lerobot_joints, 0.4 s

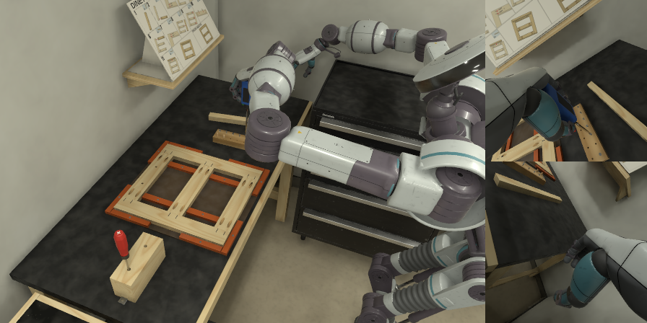R joints 102 82 -87 72 126 -45 -72, 709 -736 82, 22 -12 -97, 76 64 9, 65, tips 21 15 153, 30 100 155, 6 100 155. L joints 121 6 -91 87 56 -83 84, 778 -231 229, 3 -3 -100, -100 -1 -3, 35, tips 19 -31 153, 29 -86 155, 6 -86 154. Torso joints 443. Base. Camera 283 1099 1154, 27 -70 -66, -92 -38 3
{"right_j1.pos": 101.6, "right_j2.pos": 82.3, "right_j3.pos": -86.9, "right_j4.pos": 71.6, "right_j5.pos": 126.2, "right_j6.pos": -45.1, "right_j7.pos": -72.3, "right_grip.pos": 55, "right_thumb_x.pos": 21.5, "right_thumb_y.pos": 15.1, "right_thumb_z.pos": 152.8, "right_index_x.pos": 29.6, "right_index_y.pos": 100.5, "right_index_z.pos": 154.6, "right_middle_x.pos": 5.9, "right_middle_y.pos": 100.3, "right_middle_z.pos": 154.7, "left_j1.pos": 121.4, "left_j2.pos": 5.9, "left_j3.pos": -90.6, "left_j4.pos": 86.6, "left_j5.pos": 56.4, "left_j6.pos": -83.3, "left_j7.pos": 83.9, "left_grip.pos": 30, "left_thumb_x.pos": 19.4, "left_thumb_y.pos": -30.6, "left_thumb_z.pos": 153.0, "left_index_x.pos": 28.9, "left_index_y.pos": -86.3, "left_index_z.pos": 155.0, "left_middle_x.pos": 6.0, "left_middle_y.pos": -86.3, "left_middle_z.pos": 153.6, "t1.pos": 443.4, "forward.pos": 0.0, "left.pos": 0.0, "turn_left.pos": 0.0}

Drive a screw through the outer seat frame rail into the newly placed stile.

{"right_j1.pos": 101.6, "right_j2.pos": 82.2, "right_j3.pos": -86.9, "right_j4.pos": 71.5, "right_j5.pos": 126.2, "right_j6.pos": -45.1, "right_j7.pos": -72.3, "right_grip.pos": 55, "right_thumb_x.pos": 21.4, "right_thumb_y.pos": 15.2, "right_thumb_z.pos": 152.8, "right_index_x.pos": 29.6, "right_index_y.pos": 100.5, "right_index_z.pos": 154.6, "right_middle_x.pos": 5.9, "right_middle_y.pos": 101.0, "right_middle_z.pos": 154.6, "left_j1.pos": 121.0, "left_j2.pos": 6.1, "left_j3.pos": -90.8, "left_j4.pos": 87.0, "left_j5.pos": 55.9, "left_j6.pos": -83.3, "left_j7.pos": 84.1, "left_grip.pos": 17, "left_thumb_x.pos": 20.5, "left_thumb_y.pos": -67.8, "left_thumb_z.pos": 140.1, "left_index_x.pos": 29.4, "left_index_y.pos": -63.2, "left_index_z.pos": 147.8, "left_middle_x.pos": 6.6, "left_middle_y.pos": -69.0, "left_middle_z.pos": 147.4, "t1.pos": 443.3, "forward.pos": 0.1, "left.pos": 0.0, "turn_left.pos": 0.0}
